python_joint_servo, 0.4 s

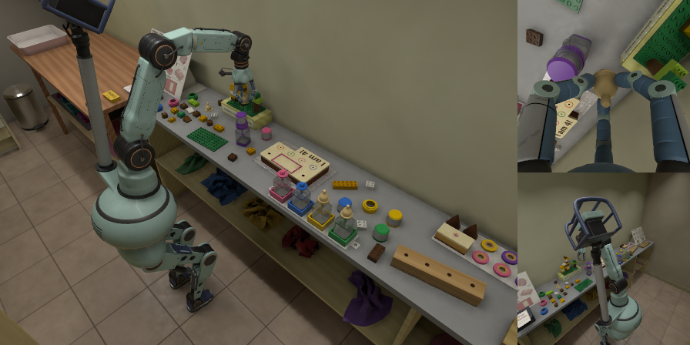R joints 1 14 84 0 72 -9, 491 -3 206, 0 0 -100, 99 14 0, 28, tips 0 -20 146, 20 12 146, -20 11 147. Torso joints 215. Base. Camera -323 -1113 1001, 46 58 -67, 76 -65 -5
arm.servo_j([0.009, 0.241, 1.460, 0.006, 1.262, -0.149])
arm.gripper.move(0.028)
arm.move_thumb(0.000, -0.020, 0.146)
arm.move_index(0.020, 0.012, 0.146)
arm.move_middle(-0.020, 0.011, 0.147)
torso.move(0.215)
base.move(0.000, 0.000, 0.000)

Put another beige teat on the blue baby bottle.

arm.servo_j([0.192, 0.187, 1.465, 0.037, 1.318, -0.337])
arm.gripper.move(0.026)
arm.move_index(0.019, 0.011, 0.146)
arm.move_middle(-0.018, 0.011, 0.146)
